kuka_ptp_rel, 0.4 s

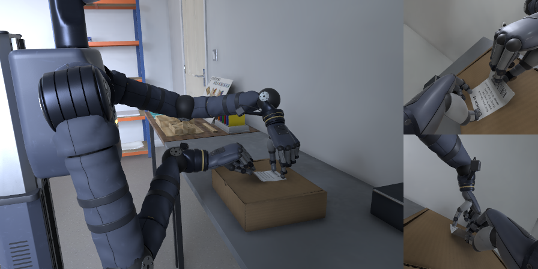R joints 8 9 -55 119 -63 -73 66, 486 -20 103, 74 -4 -67, 65 -15 74, 0, tips 15 41 124, 17 52 125, 7 45 62, -10 43 56, -22 41 51. L joints 67 15 -64 70 88 -73 -46, 573 -27 90, 0 0 -100, 2 100 0, 25, tips 15 -19 125, 15 -75 126, 6 -43 74, -10 -40 66, -22 -39 59. Torso joints 642. Base. Camera 136 -804 433, 25 94 -25, 96 -27 -4

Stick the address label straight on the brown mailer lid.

R: PTP_REL {A1 0.25, A2 -0.08, A3 0.27, A4 0.28, A5 0.45, A6 -0.06, A7 -0.55}
R: SET_thumb({thumb_x -0.3, thumb_y -4.7, thumb_z 0.2})
R: SET_index({index_x -0.6, index_y 6.1, index_z 0.3})
R: SET_middle({middle_x 0.0, middle_y 0.0, middle_z 1.0})
R: SET_ring({ring_x 0.1, ring_y -0.6, ring_z 1.1})
L: PTP_REL {A1 -0.10, A2 0.12, A3 0.01, A4 0.14, A5 -0.02, A6 0.02, A7 -0.02}
L: GRIP(27.1)
